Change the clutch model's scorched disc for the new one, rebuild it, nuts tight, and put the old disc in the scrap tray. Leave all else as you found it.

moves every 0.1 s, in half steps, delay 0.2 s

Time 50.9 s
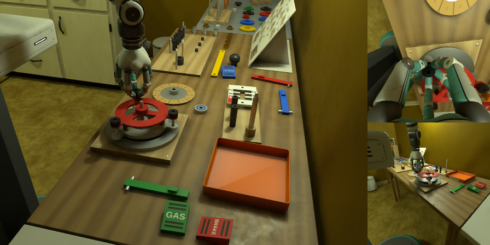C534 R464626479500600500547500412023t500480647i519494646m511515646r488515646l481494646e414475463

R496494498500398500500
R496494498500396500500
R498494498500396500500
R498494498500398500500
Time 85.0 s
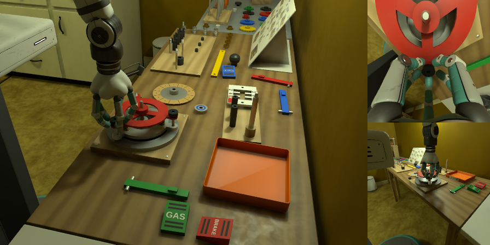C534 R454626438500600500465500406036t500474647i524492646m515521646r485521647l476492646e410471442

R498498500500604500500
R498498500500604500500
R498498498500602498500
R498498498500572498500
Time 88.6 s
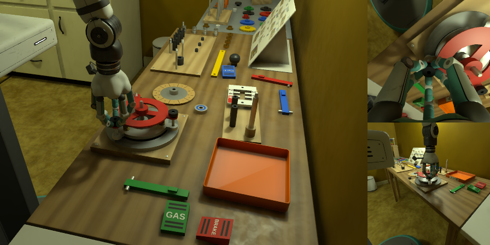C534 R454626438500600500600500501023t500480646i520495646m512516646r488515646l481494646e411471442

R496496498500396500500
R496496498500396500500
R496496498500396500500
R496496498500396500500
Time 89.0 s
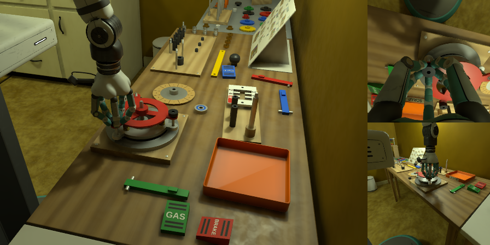C534 R454626438500600500570500572023t500481646i520494646m511516646r488516646l481494646e410471442

R496496498500396500500
R496496498500396500500
R496496498498396500500
R496496498498396500500m492490493r511490492l513501493
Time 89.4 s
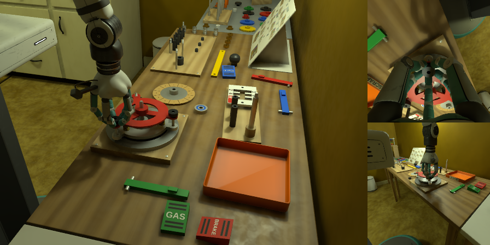C534 R454626438500600500497500600023t500480646i519494646m511516646r488515646l481494646e410471442

R496496498500396500500
R496496498500396500500
R498496498500398500500
R498496498500424500500
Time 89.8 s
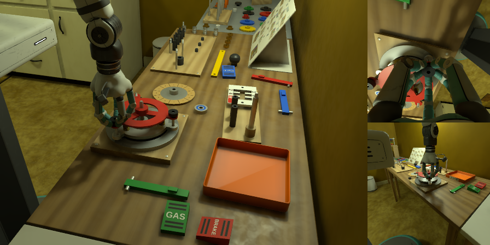C534 R454626438500600500420500561023t500480646i519494646m511516646r488515646l481493646e410471442

R498496498500466500500
Rt500508496i488501494m494493495r509493494l510501495
Rt500507496i489500495m495494496r508494495l509501496
Ri490500495r508495495l508500496
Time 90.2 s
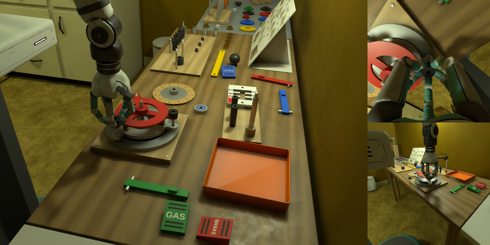C534 R454626438500600500405500530023t500480646i519494646m511516646r488515646l481493646e410471442

hold
Rt500507497m495495497
R498494498
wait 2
Rt500506497i492500496m496495497r506496497l507501497
R498496498500502500500t500502499i498500499m499499499r502499499l502500499
R498496498500506500500t500499500i501500500m500501500r500501500l499500500
R498496498500514500500m500501500
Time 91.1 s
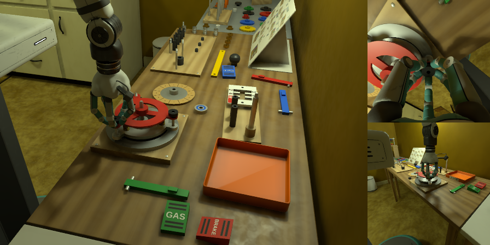C534 R454626438500600500405500531024t500479646i520493646m511516646r488516646l480493646e410471442

R498496498500548500500t500499500i501500500m500501500r500501500l499499500
R498496498500584498500t500499500i501499500m501501500r499501500
R498498498500600498500t500497500i503499500m502503500r498502500l497498500
R498500498502604500500m502502499r498502499l498499500
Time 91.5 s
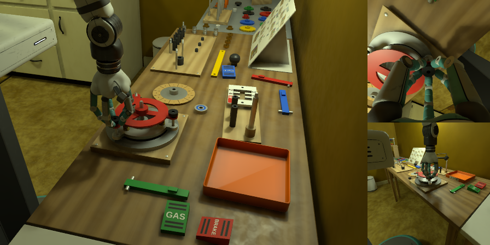C534 R454625438500600500429501570029t500477647i522493646m513518646r487518646l478492646e410471442

R498500498502604500500m501501500r498501499
R496498498500604500500t500499500m501501500r499501500
R496498500500604500500t500499500i501500500r499501501l499500500
R498498500500604500500t500499500m501501500r499501501
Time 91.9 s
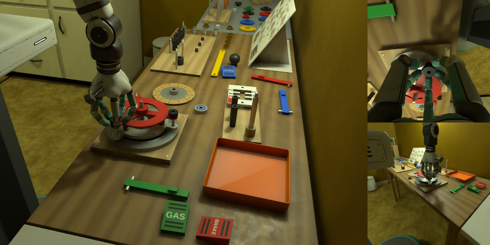C534 R454625438500600500500500600034t500475647i524492646m514520646r485520646l476492646e410471442

R498498498500602500500
R498498498500602500500r500501500
R496498498500604500500
R498498498500604500500
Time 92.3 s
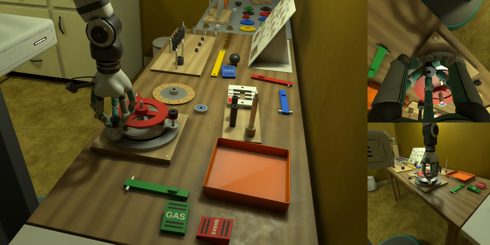C534 R454625438500600500564500577036t500474647i524492646m515521646r484521646l476492646e410471442

R498498498500604500500
R498498500502604500500
R498498500502604498500
R498498498500604500500
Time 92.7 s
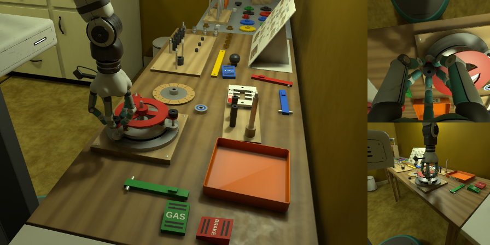C534 R454625438500600500600500508036t500474647i524492646m515521646r485521646l476492646e410471442

R496498498500604500500
R498500498500604500500
R498500498500604500500
R498498498500604500500
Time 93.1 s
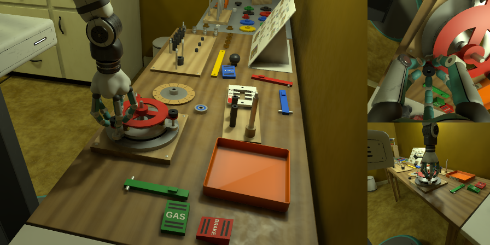C534 R454625438500600500576500434036t500474647i524492646m515521646r485521646l476492646e410471442

R496498498500602500500
R496498498500602498500
R498498498500604498500
R498498500500604500500
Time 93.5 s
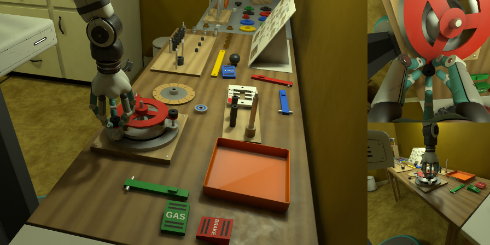C534 R454626438500600500507500400036t500474647i524492646m515521646r485521646l476492646e410471442

R498498500500604500500
R498498498500604500500
R498498498500604500500
R498498498500604500500
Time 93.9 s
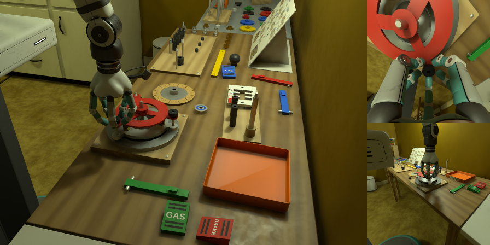C534 R454625438500600500433500426036t500474647i524492646m515521646r485521646l476492646e410471442

R496498498500602498500
R496498498500576498500
R498498500500534500500
hold
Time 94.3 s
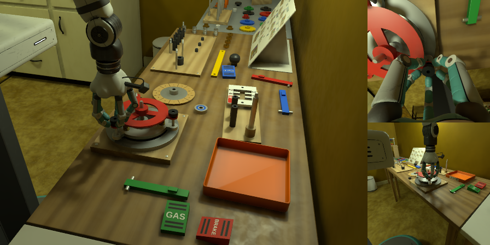C534 R454625438500600500401500487036t500474647i524492646m515521646r485521646l476492646e410471442

hold
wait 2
R496500498
hold
hold
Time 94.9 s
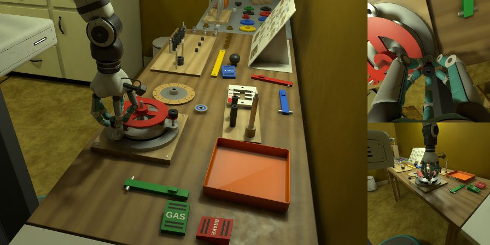C534 R454626438500600500400500490036t500474647i524492646m515521646r485521646l476492646e410471442

hold
Rt500504500i497501500m498498500r502497500l503501500
R498498498500498500500t500505500i496501500m498497500r503496500l504502500
R498498498500496500500t500505500m498497500l504502500
R498500498500486500500t500501500i496501500m498497500r503496500l504502500
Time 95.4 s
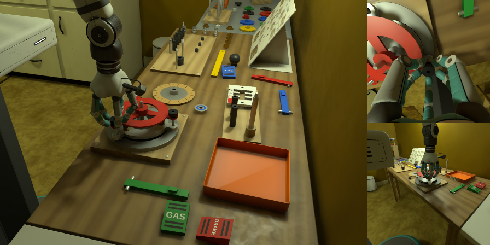C534 R454626438500600500401500490031t500477647i522493646m514519646r486519647l478492646e410471442

R496500498500450500500t500499499i496501500m498497500r503497500l504501500
R496498498500416500500t500502499i500501500m500499500r501499500l501500500
R496496498502400500500t500506498i495502497m497496497r503495497l506503497
R498498498502396500500t500510496i489503494m494491494r507491493l511505493
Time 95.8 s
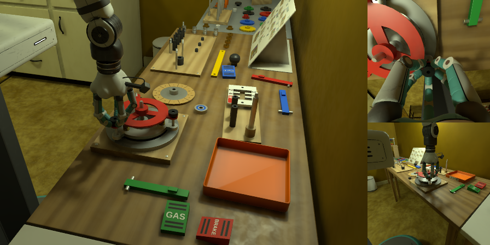C534 R454626438500600499411500455027t500478646i520494647m513517647r488516647l480492647e410471442

R498498498500396500500t500511495i485504492m491488492r509488492l515506491
R498496498500396498500m492489493r508489493l514506492
R496496498500396500500
R496496498500396500500i486502493
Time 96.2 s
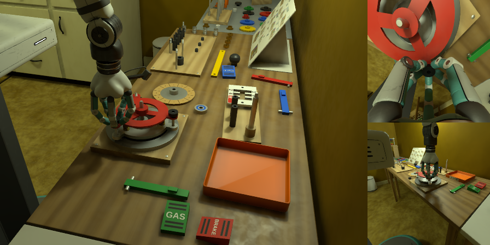C534 R454626438500600500469500405023t500480646i519495646m512516645r489515646l482492646e410471442

R496496498500396500500t500510495r508490493l513507493
R496494498500398500500
R496494498500398500500
R498496498500396500500
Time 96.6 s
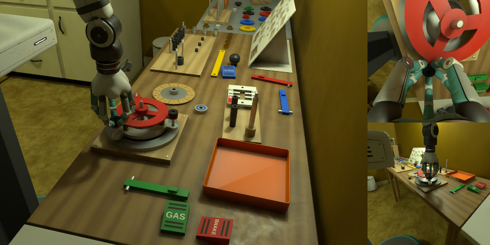C534 R454626438500600500546500411024t500480646i519495646m512517646r489516646l482493646e410471442

R498494498500396500500
R496494498500396500500
R496494498500396500500
R496494498500396500500
